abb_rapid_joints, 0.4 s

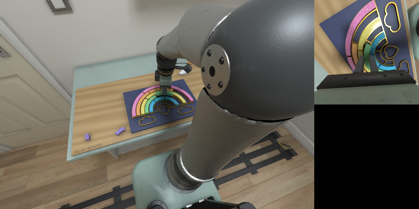R joints 49 -3 43 127 3 56 -78, 378 -26 867, 0 0 -100, -94 33 0, 16. Torso joints 332. Base. Head -17 55. Camera 1 129 1332, 55 -17 -82, -30 -96 0
MoveAbsJ [48.9,-3.4,43.3,127.0,2.5,55.6,-77.6], vmax, fine, tool0;
g_MoveTo 15.6;
Set_torso [331.9];
Set_base [0.0,0.0,0.0];
Set_head [-17.2,55.2];

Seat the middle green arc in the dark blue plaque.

MoveAbsJ [48.7,-1.7,43.4,128.5,1.2,52.9,-76.5], vmax, fine, tool0;
g_MoveTo 0.0;
Set_base [0.1,-0.1,0.0];
Set_head [-17.3,55.2];
